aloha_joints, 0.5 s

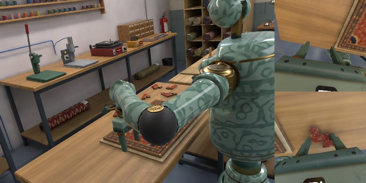R joints 100 81 -125 125 93 -76 63, 322 -375 880, 0 0 -100, 11 -99 0, 69. L joints 103 89 -99 129 -125 107 5, 331 391 1014, -1 0 -100, 0 -100 0, 69. Torso joints 352. Base. Camera -181 964 1511, 58 -73 -36, -81 -58 -12
[1.791, 1.557, -1.720, 2.249, -2.184, 1.875, 0.093, 0.62, 1.752, 1.420, -2.187, 2.185, 1.622, -1.331, 1.095, 0.62, 0.352, 0.000, 0.000, 0.000]

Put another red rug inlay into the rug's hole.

[1.791, 1.557, -1.720, 2.249, -2.184, 1.875, 0.093, 0.62, 1.757, 1.425, -2.182, 2.187, 1.632, -1.341, 1.093, 0.40, 0.352, 0.000, 0.000, 0.000]
